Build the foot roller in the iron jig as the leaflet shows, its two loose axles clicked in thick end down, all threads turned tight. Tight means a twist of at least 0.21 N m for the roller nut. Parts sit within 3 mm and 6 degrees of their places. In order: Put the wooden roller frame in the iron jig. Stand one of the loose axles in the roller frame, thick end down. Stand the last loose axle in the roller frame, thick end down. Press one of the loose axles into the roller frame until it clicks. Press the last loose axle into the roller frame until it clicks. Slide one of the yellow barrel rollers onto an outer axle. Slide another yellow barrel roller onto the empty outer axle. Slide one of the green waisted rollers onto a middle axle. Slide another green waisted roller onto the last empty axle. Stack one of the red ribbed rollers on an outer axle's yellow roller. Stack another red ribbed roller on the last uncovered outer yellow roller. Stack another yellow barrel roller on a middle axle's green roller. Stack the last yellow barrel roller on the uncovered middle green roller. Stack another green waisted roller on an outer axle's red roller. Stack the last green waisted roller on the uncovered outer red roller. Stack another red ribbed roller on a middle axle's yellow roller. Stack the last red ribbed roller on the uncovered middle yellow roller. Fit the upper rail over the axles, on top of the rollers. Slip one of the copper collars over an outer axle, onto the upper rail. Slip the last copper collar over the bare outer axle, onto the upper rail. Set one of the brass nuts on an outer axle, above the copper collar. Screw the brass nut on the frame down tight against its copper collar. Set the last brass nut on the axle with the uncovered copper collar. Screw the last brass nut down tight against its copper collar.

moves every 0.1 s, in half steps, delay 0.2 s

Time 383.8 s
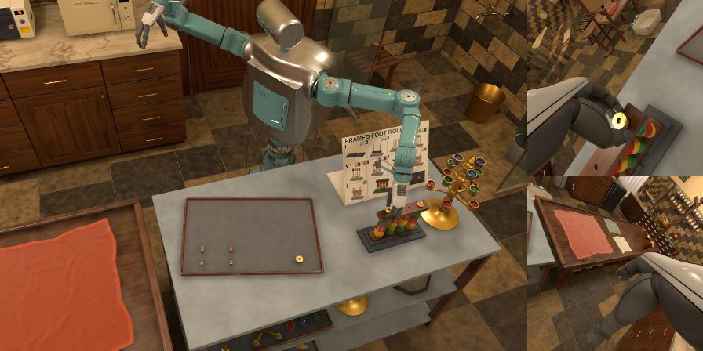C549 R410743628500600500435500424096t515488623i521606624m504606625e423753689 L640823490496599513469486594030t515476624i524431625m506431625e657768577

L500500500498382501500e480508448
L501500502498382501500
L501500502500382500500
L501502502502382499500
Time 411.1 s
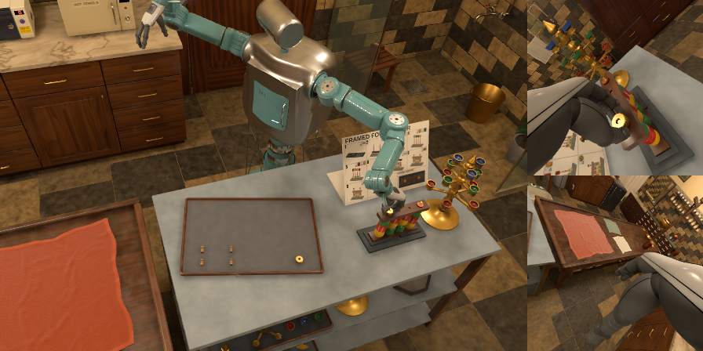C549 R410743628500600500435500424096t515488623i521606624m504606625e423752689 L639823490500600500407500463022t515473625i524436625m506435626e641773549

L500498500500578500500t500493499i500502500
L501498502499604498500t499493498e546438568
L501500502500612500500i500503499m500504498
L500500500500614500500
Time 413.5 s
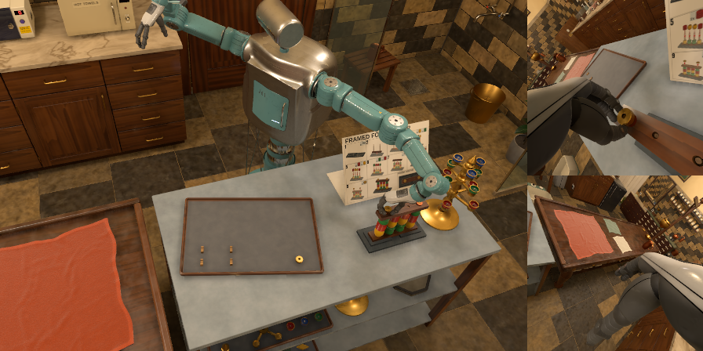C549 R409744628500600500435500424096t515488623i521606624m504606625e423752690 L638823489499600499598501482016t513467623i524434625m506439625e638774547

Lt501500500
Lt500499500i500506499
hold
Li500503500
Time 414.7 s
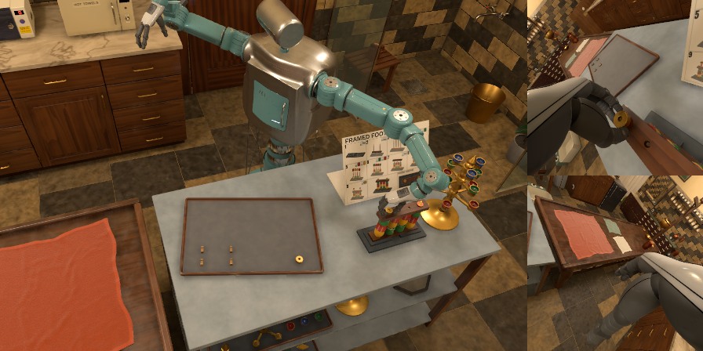C549 R410743628500600500435500424096t515488623i521606624m504606625e423752690 L640824490501600500595499532026t514473624i524429625m506435624e650772560

L498498501498462504500
Lt500499500
hold
L500500500500500500500t500498500
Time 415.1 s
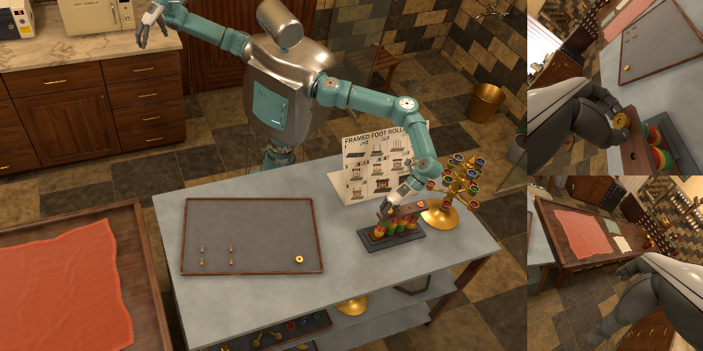C549 R410743628500600500435500424096t515488623i521606624m504606625e423752689 L639823490500600499584501555027t514474624i524431626m506434624e655771571

Lt501502501i500506500m500503501
hold
Li500506500
Lm500499500
L500500500t501489498i499505499m500504499
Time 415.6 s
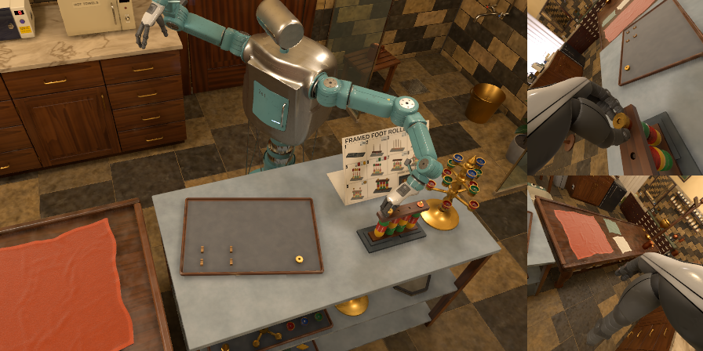C549 R410743628500600500435500424096t515488623i521606624m504606625e423752689 L639823490500600499584501555025t515476625i524435626m506436625e655771571

Lt502479495i498509497m500508497
Lt502477493i498511496m500510496
Lt501483495i499509497m500507497
Lt501482495i499511497m499509497
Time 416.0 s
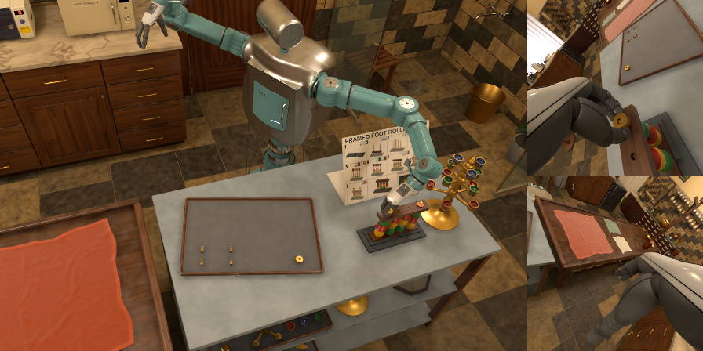C549 R410743628500600500435500424096t515488623i521606624m504606625e423752689 L639823490500600499584501555020t515472624i524437625m506438625e655771571

hold
L498500501500508500500
L498500501500524500500
L500500500500534500500t501480494
L500500500500538500500t501477493i498512496m500509496
L500500500502538499500t501475491i497514495m500510495
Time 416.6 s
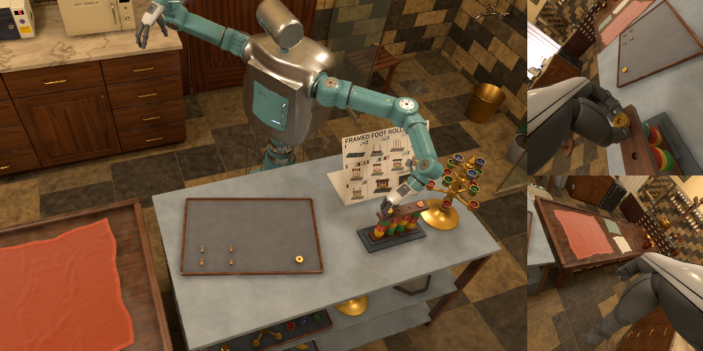C549 R410743628500600500435500424096t515488623i521606624m504606625e423752689 L639823490500600499591501542020t516473624i524437626m505439625e653772567

L500500500501538497500t501474491m500511495
L500500500499538498500t500474491
L499500503500538500500
L499500503502536499500
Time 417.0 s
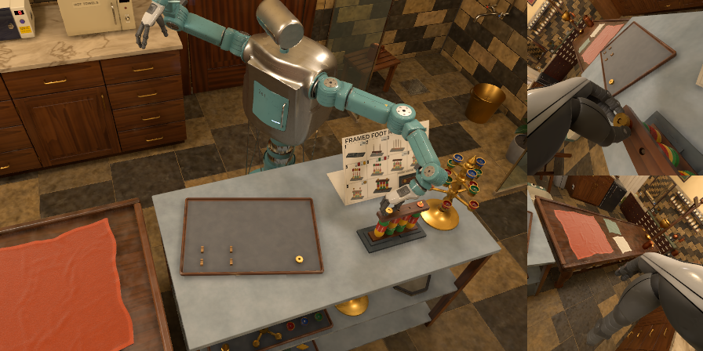C549 R410743628500600500435500424096t515488623i521606624m504606625e423752689 L639823490500600499598500519019t518472624i523436626m505439625e648773559

L500500500502534499500
L502500499500534500500t497475491
L502500499499534498500
L501500502499526498500
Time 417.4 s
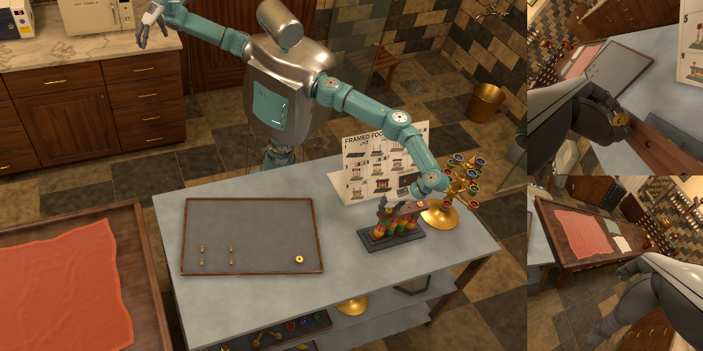C549 R410743628500600500435500424096t515488623i521606624m504606625e423752689 L639823490500600499600500493019t519472624i523436626m505439625e642774550

hold
L501500502502504499500t495475491i499516495m500510496
hold
hold
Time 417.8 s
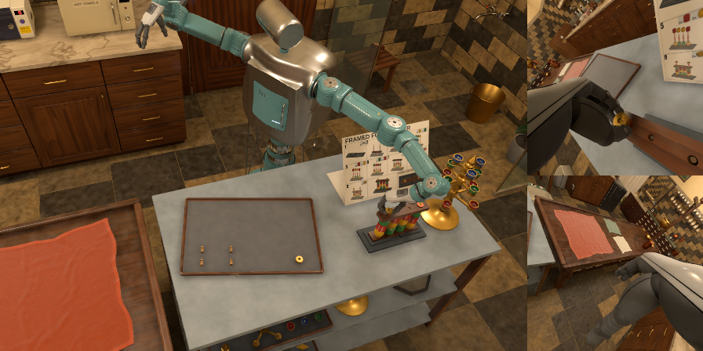C549 R410743628500600500435500424096t515488623i521606624m504606625e423752689 L639823490500600499598500478019t519471624i523436626m505439625e638775546

Lt494475491
Lt497487497i498507498m501505498
Lt501500500i499500500m500501500
Lt500501500i499499500m500499500
Lt500501500i500498500m500498500
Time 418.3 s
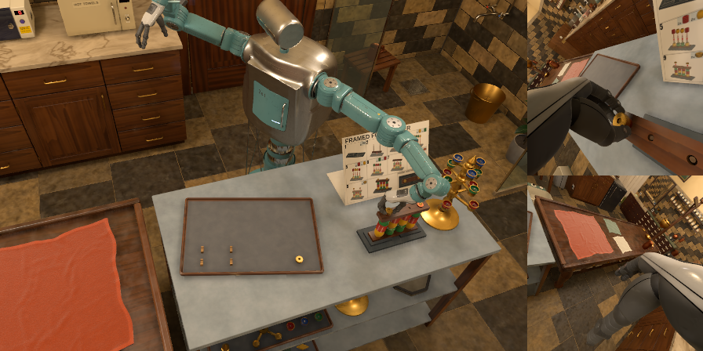C549 R410743628500600500435500424096t515488623i521606624m504606625e423752689 L639823490500600499598500478020t519472625i525436626m505439625e638775546

Lt499502500i500498500
Lt500503500i500497500m500498500
Lt498504500i500495500m500494500
Lt498502500i500497500m501493500
Lt497500500m501495500
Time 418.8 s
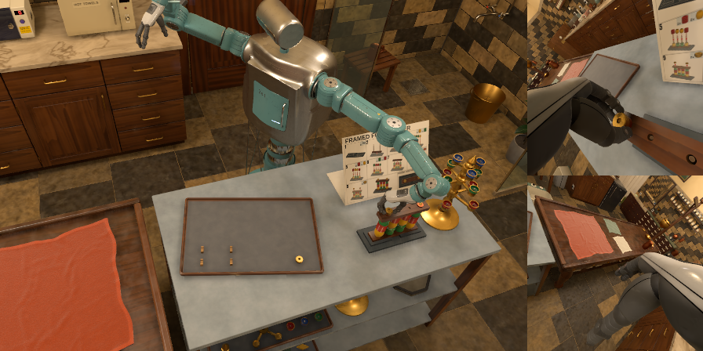C549 R410743628500600500435500424096t515488623i521606624m504606625e423752689 L639823490500600499598500478028t519476625i524432626m505435625e638775546

Li499501499m501499500
hold
L500500500500498500500
L500500500500494500500
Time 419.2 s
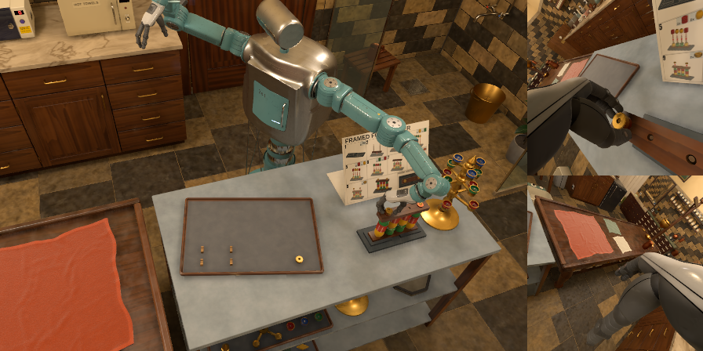C549 R410743628500600500435500424096t515488623i521606624m504606625e423752689 L639823490500600499598500478030t516476625i524431625m506430625e638775546

L500500500500488500500
L500500500500466500500
L502500499498430501500
L501500502498406501500
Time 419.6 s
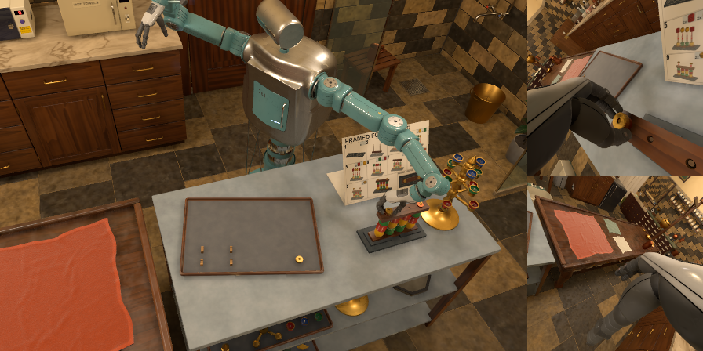C549 R410743628500600500435500424096t515488623i521606624m504606625e423752689 L639824490501600500600499490030t516476625i523431625m506431625e642774550

L499498503499396503500e566486610
L498498501499418503500
L497498499498460504500
hold
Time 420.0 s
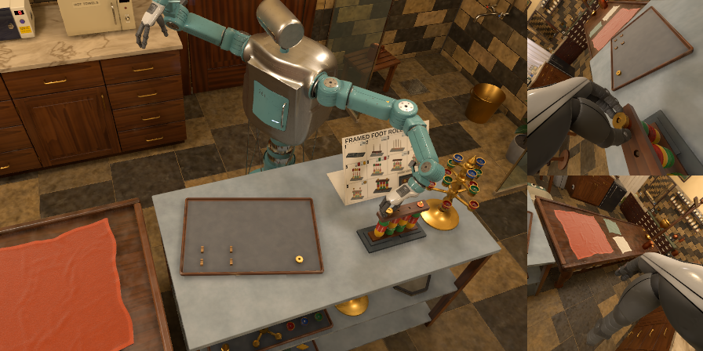C549 R410743628500600500435500424096t515488623i521606624m504606625e423752689 L639823490501600500584499554030t516476625i523431625m506431625e655771570

hold
hold
Lt499494500i500504500m500505500
hold
Lt500499500i500504500m500505500
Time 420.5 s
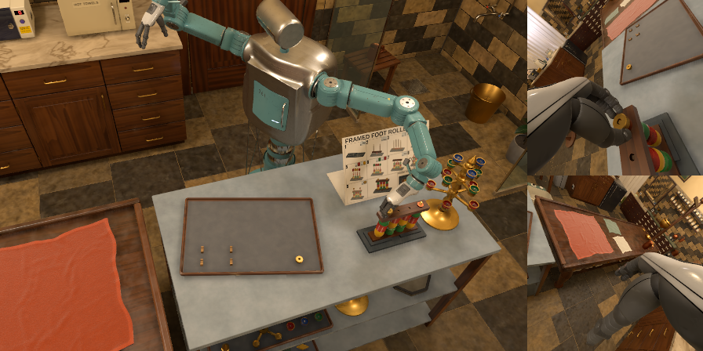C549 R410743628500600500435500424096t515488623i521606624m504606625e423752689 L639823490500600499582501557030t516476625i523431625m506431625e655771572

L500500500i500504500m500505500
Li500505500m500505500
Lt500497499i501500500m500501500
Lt501484496i499504498m500504497
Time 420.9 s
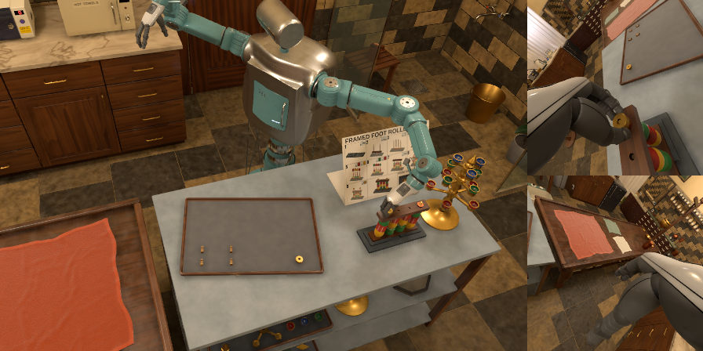C549 R410743628500600500435500424096t515488623i521606624m504606625e423752689 L639823490500600499582501557024t515475625i524435625m506436626e655771572

Lt502473492i498509497m500509495
Lt503467487i498514495m499514493
Lt503469488
Li498515495m499515494
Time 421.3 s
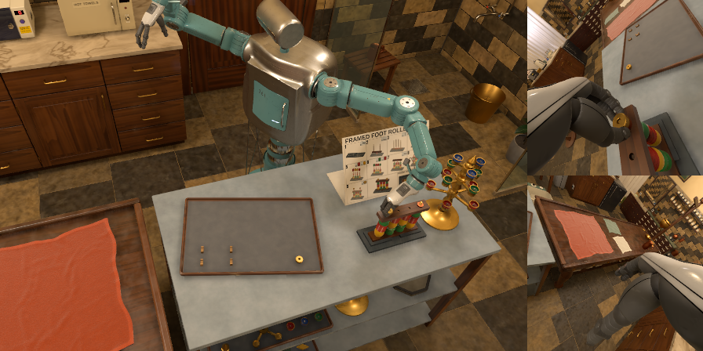C549 R410743628500600500435500424096t515488623i521606624m504606625e423752689 L639823490500600499582501557020t515471624i524436625m506437625e655771572

hold
L500500500500508500500
L500500500500522500500
L500500500500532500500
L500500500501538497500
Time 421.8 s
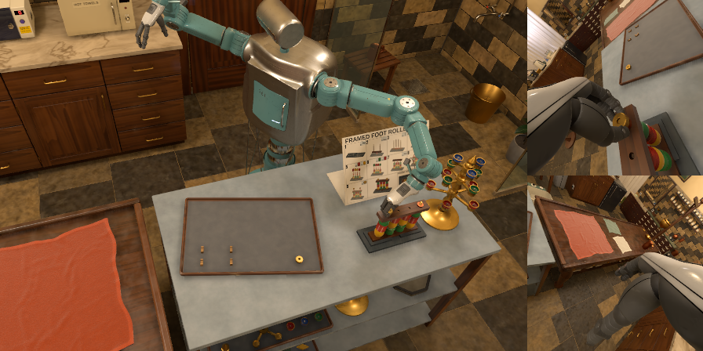C549 R410743628500600500435500424096t515488623i521606624m504606625e423752689 L639823490500600499584501554019t515471624i524436625m506438625e655771570

L500500500501538497500
L500500500500534500500
L500500500500530500500t497470488i497516494m500511494
L498500501500524500500
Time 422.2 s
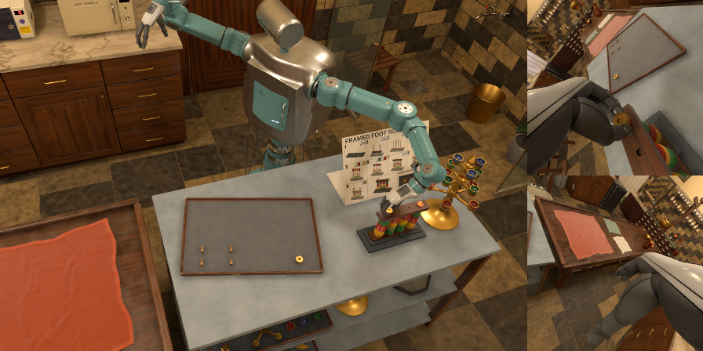C549 R410743628500600500435500424096t515488623i521606624m504606625e423752689 L639823490500600499596500530018t521471624i524436625m506440625e651773562

L498500501500520500500t493471488i498517494m500510495
L501500502500518500500
L500500500502514499500t491471488
L500500500501512497500
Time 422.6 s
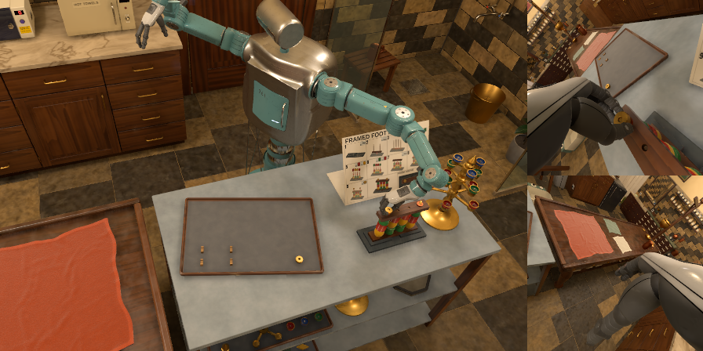C549 R410743628500600500435500424096t515488623i521606624m504606625e423752689 L639823490499600499599501513018t523470624i523435625m505441624e648773557

L501500502499510498500
Lt490471488
hold
Lt489471488
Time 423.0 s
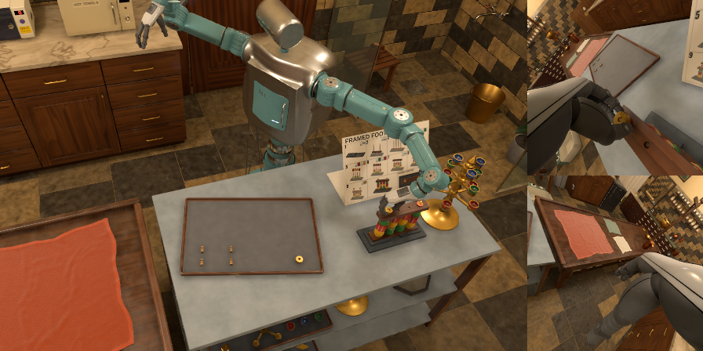C549 R410743628500600500435500424096t515488623i521606624m504606625e423752689 L639823490500600499600500506017t522470624i524435625m505440624e646773556

hold
Lt489472488
hold
Lt495485496i499509498m500505498
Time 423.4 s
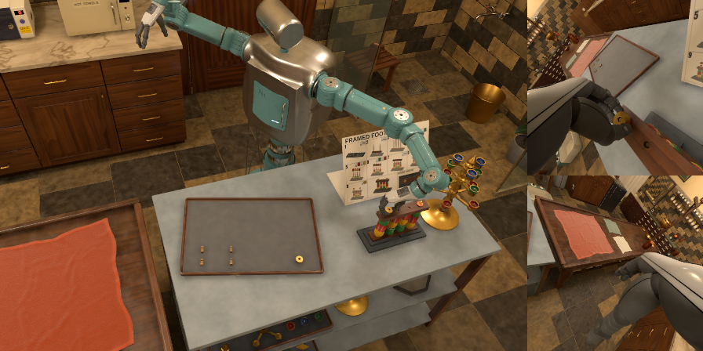C549 R410743628500600500435500424096t515488623i521606624m504606625e423752689 L639823490500600499600500506018t520470624i524435625m505440624e646773556

L500500500t505501500i500501500m499500500
Lt509505502i499499500m500497501
Lt509506501i499499499m500495501
Lt506504500i499499499m500495500
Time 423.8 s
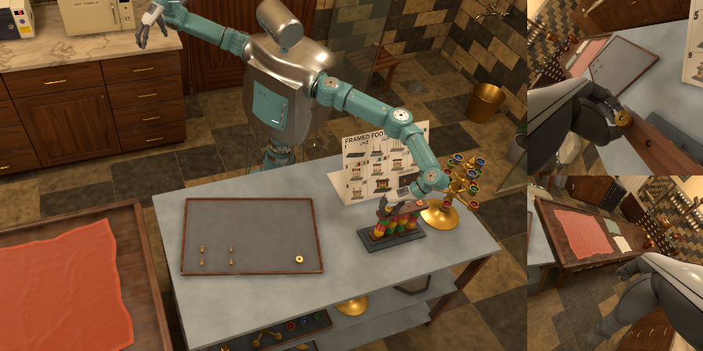C549 R410743628500600500435500424096t515488623i521606624m504606625e423752689 L639823490500600499600500506015t511467623i525433626m505442624e646773556

Lt504504500i500499500m500496500
Lt502510501i500493500m500489501
Lt498510500i500491500m501486501
Lt497507501i500494500
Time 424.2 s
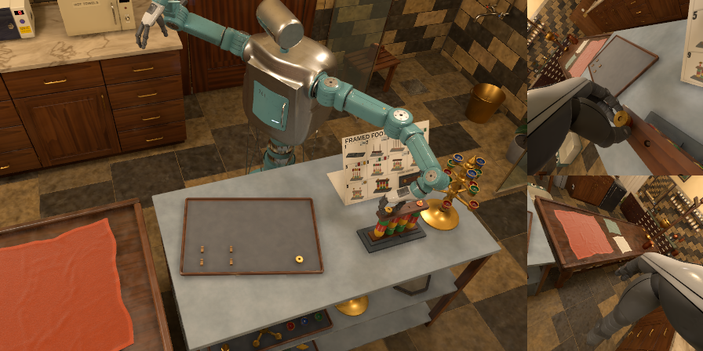C549 R410743628500600500435500424096t515488623i521606624m504606625e423752689 L639823490500600499600500506026t519474624i524431625m505436624e646773556

Lt497503500i500499500m501495500
Lm501500500
Lt498500500
Lt499500500m500501500
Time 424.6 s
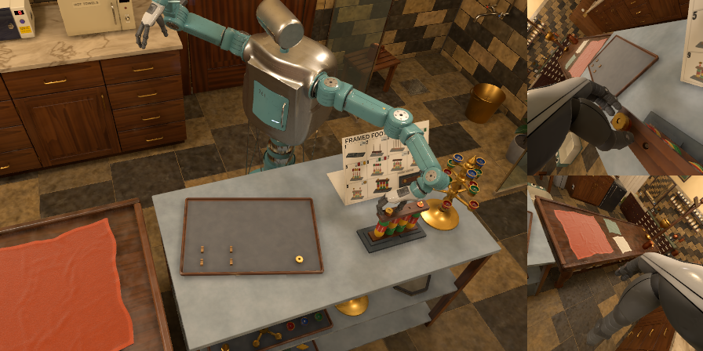C549 R410743628500600500435500424096t515488623i521606624m504606625e423752689 L639823490500600499600500506043t516482624i524425625m506424625e646773556

L500498500
L500486500
L500468500
L487452492500488500500
L467444476500468500500
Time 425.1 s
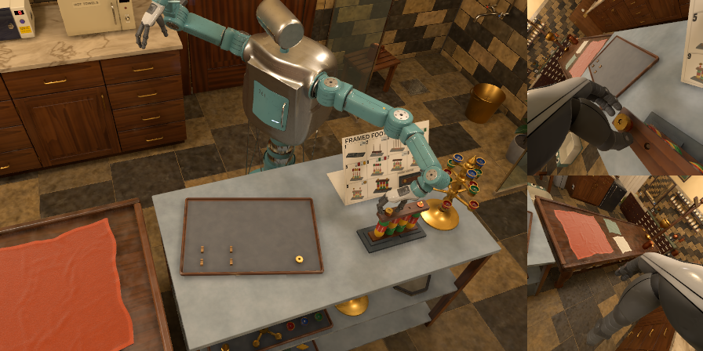C549 R410743628500600500435500424096t515488623i521606624m504606625e423752689 L639820490500600499600500506042t515482625i524425625m506424625e646773556

L449454464501450502500
L438476455501440502500
L432494449500436500500
L432500449498434501500
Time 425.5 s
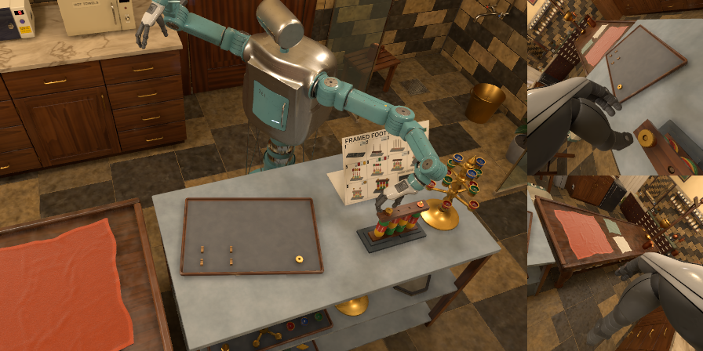C549 R410743628500600500435500424096t515488623i521606624m504606625e423752689 L630811483500600500593500537042t515482625i524425625m506424625e648772558

L429504451498432501500
L428508454498432501500
L428514457498434501500
L426522458498434501500
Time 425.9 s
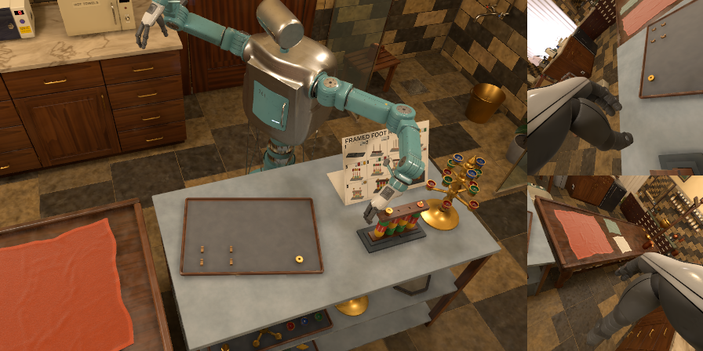C549 R410743628500600500435500424096t515488623i521606624m504606625e423752689 L615812473501600500564500577042t515482625i524425625m506424625e648770559

L425532464500434500500
L422538470499432503500
L421548476498432501500
L419560480498432501500
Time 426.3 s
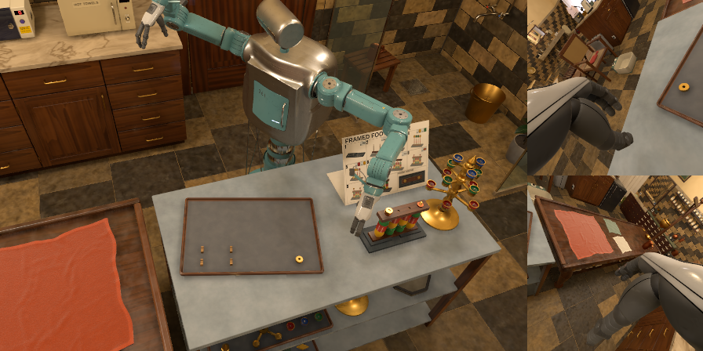C549 R410743628500600500435500424096t515488623i521606624m504606625e423752689 L599818465500600500520500598042t515482625i524425625m506424625e642772550

L418572485498432501500
L417580491498432501500e412538436
L415580492498434501500
L415578492497434499500
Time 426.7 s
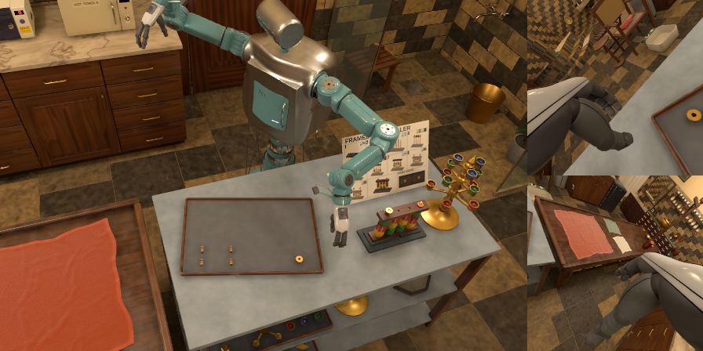C549 R410743628500600500435500424096t515488623i521606624m504606625e423752689 L581833462500600500471500596042t515482625i524425625m506424625e627780537

L416584493500434500500
L418584492500436500500
L435576496500448500500
L461562500499470498500
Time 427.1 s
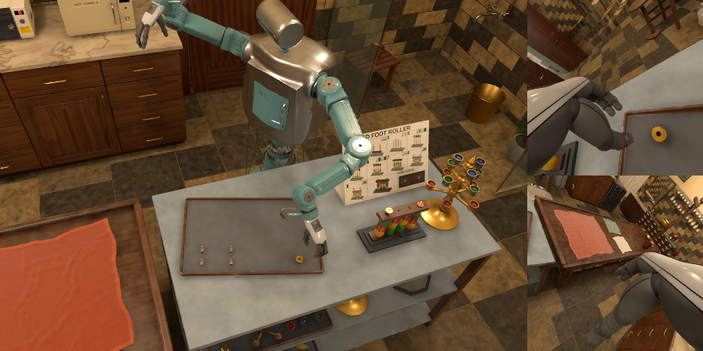C549 R410743628500600500435500424096t515488623i521606624m504606625e423752689 L561852460500600500426500568042t515482625i524425625m506424625e599791528

L486540500498488501500
L496518501498498501500
hold
hold
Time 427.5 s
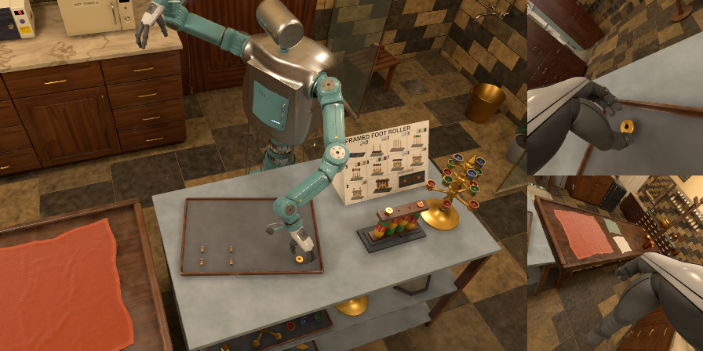C549 R410743628500600500435500424096t515488623i521606624m504606625e423752689 L558860460500600499420500560042t515482625i524425625m506424625e587796528

hold
L503510501t500495500i500505500m500505500
L501522502
L501528502t500495500i500505500m500505500
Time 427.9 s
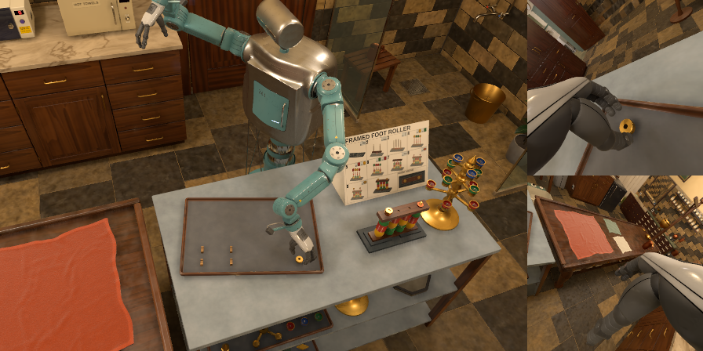C549 R410743628500600500435500424096t515488623i521606624m504606625e423752689 L558860460500600499420501561041t515481625i524426625m506425625e587796528

L501528502t500495500i500505500m500505500
L501516502t500495500i500505500m500505500
Li500505500m500505500
L500500500t500495500i500505500m500505500
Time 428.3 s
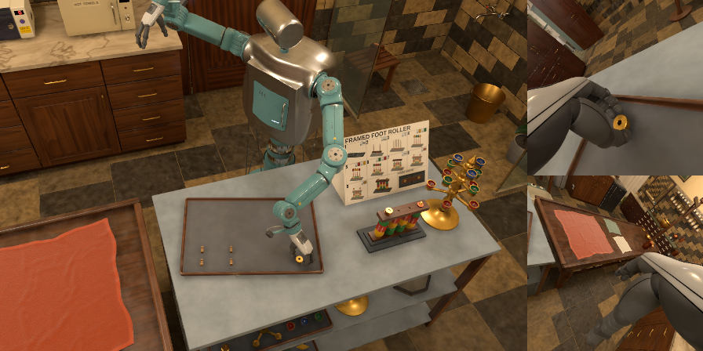C549 R410743628500600500435500424096t515488623i521606624m504606625e423752689 L558865460500600499420501561028t516475625i524432625m506432625e586798529

Lt499495500i500505500m500505500
Lt499500500i500506500m500499500
Lt500494498i499503499m500502499
Lt502484495i498506498m500507497
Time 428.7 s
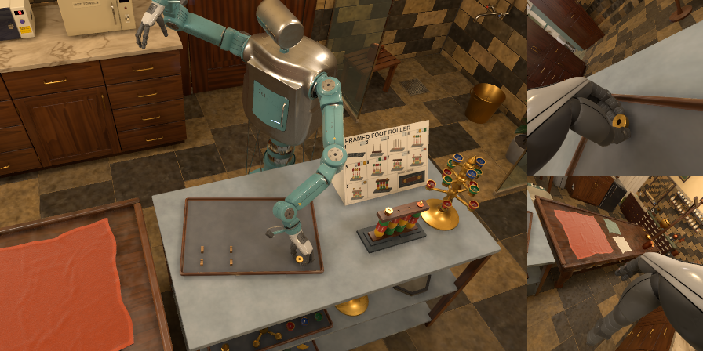C549 R410743628500600500435500424096t515488623i521606624m504606625e423752689 L558865460500600499420501561023t515474625i525437626m506435626e586798529

Lt503478493i498507497m500509496
L501496502t502481494i498508497
L503480501i499509497m499509497
L509458499e523474494
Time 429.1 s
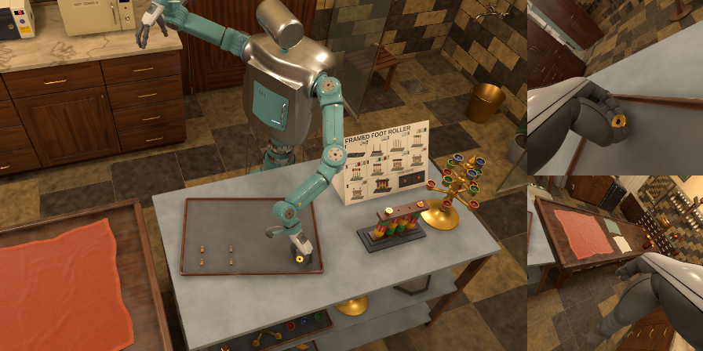C549 R410743628500600500435500424096t515488623i521606624m504606625e423752689 L558865461500600499421501561020t515471624i524437625m506435625e586798529

L539436498500506500500t502482495
L573424497500512500500t502481494i498510497m500510496
L596424496500516500500t502478493i498511496m500511495
L606428497502518499500t503476492i498512496m500512495
